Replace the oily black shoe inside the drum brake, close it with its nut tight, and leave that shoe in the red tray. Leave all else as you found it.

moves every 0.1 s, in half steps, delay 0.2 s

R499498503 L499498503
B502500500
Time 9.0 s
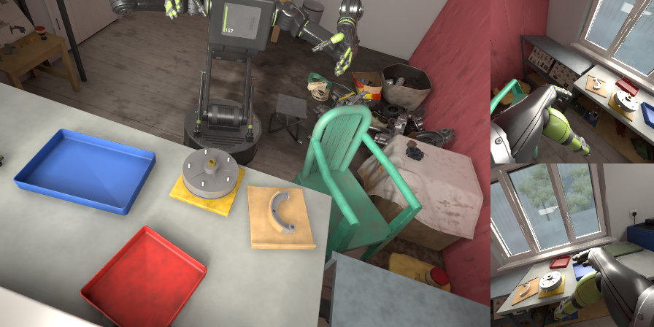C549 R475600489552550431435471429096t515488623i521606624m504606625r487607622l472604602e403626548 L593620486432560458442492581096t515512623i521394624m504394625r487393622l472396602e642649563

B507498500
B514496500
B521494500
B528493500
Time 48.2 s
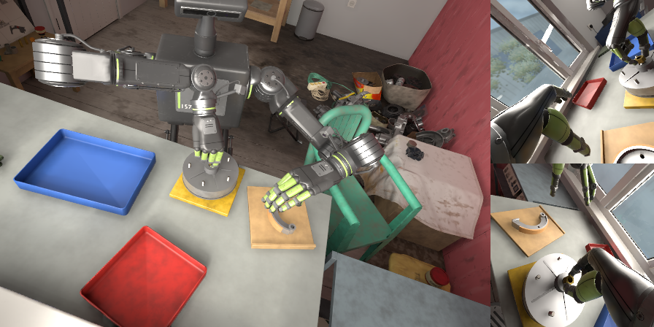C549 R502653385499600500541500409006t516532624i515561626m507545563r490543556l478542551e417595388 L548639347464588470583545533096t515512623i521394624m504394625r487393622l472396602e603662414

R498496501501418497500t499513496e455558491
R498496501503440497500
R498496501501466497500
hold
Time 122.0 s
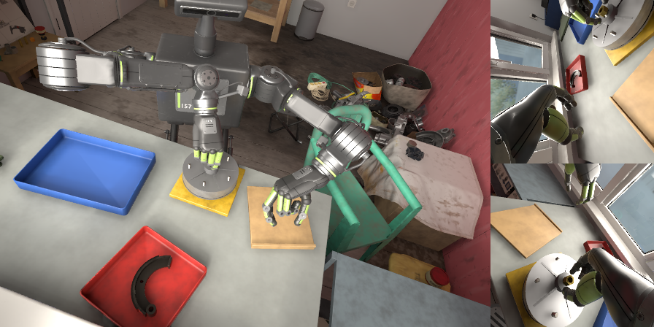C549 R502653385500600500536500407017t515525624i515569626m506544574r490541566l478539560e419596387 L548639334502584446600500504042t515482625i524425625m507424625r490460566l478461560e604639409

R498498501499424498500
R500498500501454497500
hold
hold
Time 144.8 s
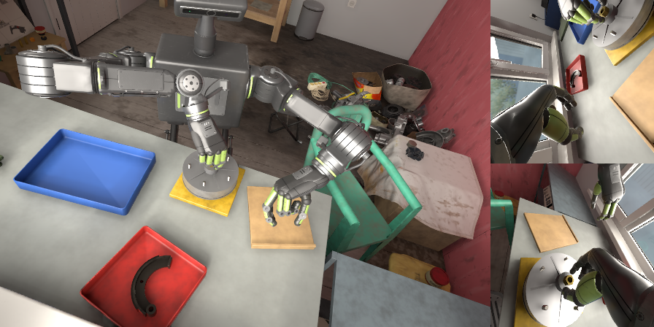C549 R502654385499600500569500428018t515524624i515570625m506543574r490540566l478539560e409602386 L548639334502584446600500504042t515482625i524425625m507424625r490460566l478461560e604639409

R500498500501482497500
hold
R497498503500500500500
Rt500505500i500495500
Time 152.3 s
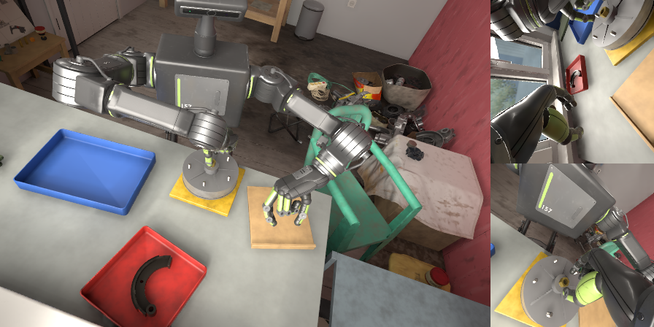C549 R502649385500600500529500596017t514524624i515570625m506544574r490540565l479539560e428601383 L548639335502584446600500504042t515482625i524425625m507424625r490460566l478461560e604639409

hold
R497492503t501487500i500512500
R495484504499500498500t501480500i500520500
R486472509496506495500
R475460519495512491500t500490500i500509500
R459456528492518488500
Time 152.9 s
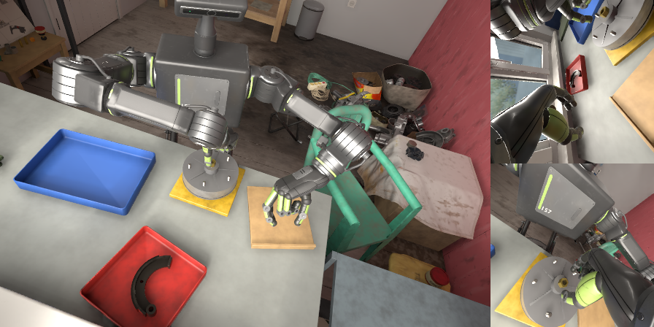C549 R502647386500600500529500596033t515514624i515580626m506544574r490540566l479539560e428600384 L548639334502584446600500504042t515482625i524425625m507424625r490460566l478461560e604639409

R447460536488524483500
R441464540487526479500
R440466542487528479500
R441466544488528481500
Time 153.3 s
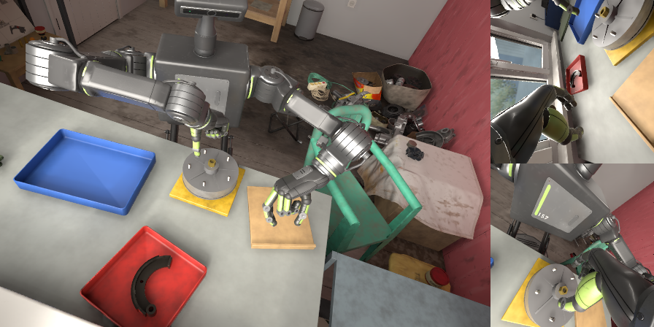C549 R495639391509599493541503591047t515504624i515589626m506544574r490540566l479539560e412595389 L548639335502584446600500504042t515482625i524425625m507424625r490460566l478461560e604639409

R441466544488528481500
R442466542488526481500
R445468539488526481500
R454472532489522485500
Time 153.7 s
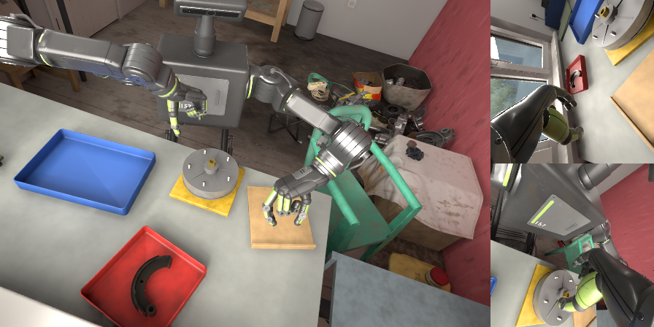C549 R483632399520596479560505580047t515504624i515589626m506544574r490540566l479539560e389594403 L548639335502584446600500504042t515482625i524425625m507424625r490460566l478461560e604639409

R466480524493516490500
R480488515496508493500
hold
hold
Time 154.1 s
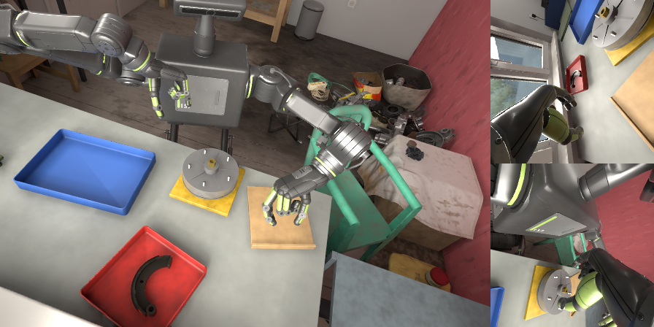C549 R473627405527591467572503569047t515504624i515589626m506544574r490540566l479539560e374598417 L548639335502584446600500504042t515482625i524425625m507424625r490460566l478461560e604639409

hold
R501498502
hold
hold
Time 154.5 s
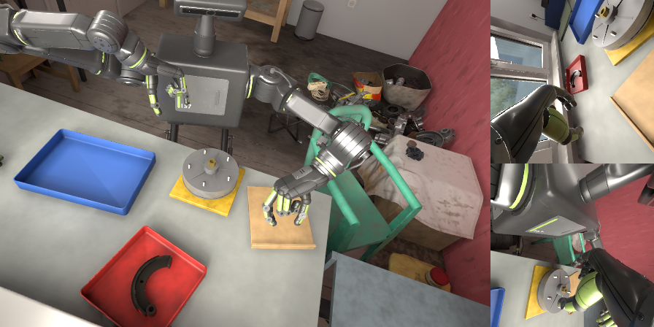C549 R472626406528590466573503568047t515504624i515589626m506544574r490540566l479539560e373599418 L548639335502584446600500504042t515482625i524425625m507424625r490460566l478461560e604639409

R501498502
hold
hold
hold
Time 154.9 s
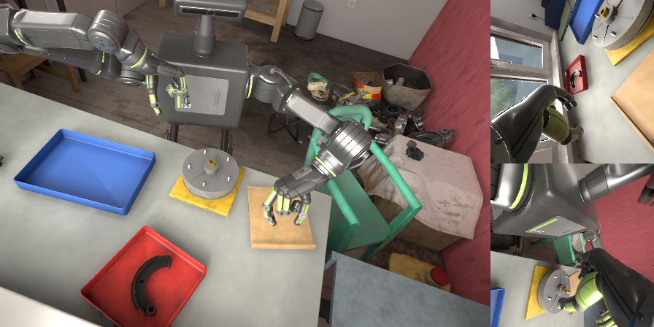C549 R473626406528590467573503568047t515504624i515589626m506544574r490540566l479539560e373598418 L548639335502584446600500504042t515482625i524425625m507424625r490460566l478461560e604639409

hold
hold
hold
hold
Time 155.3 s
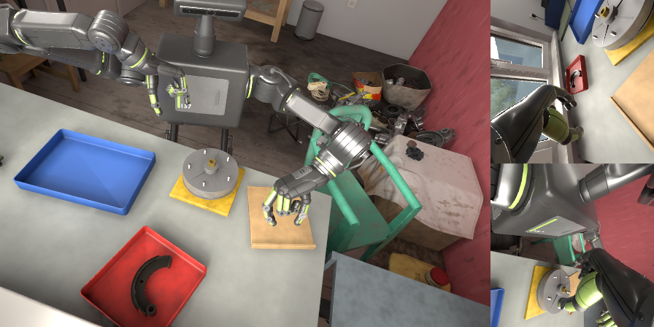C549 R473626406528590466573503568047t515504624i515589626m506544574r490540566l479539560e373598418 L548639335502584446600500504042t515482625i524425625m507424625r490460566l478461560e604639409

done
